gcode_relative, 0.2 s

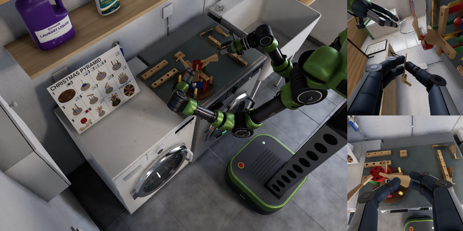R 542 124 1142, 71 0 -71, 0 -100 0, 17, tips 0 -17 145, 12 16 146, -12 16 146. L 555 341 1122, 41 -91 1, 37 15 -92, 0, tips 0 7 145, 12 -7 147, -12 -7 146. Base. Camera -33 1015 2198, 37 -36 -86, -68 -73 1

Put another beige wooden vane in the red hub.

T1 G91 G1 X0.0 Y0.0 Z0.0 A0.0 B0.0 C0.0 S16.7
T2 G91 G1 X-12.4 Y-36.0 Z16.7 A-12.3 B3.1 C0.0 S0.0
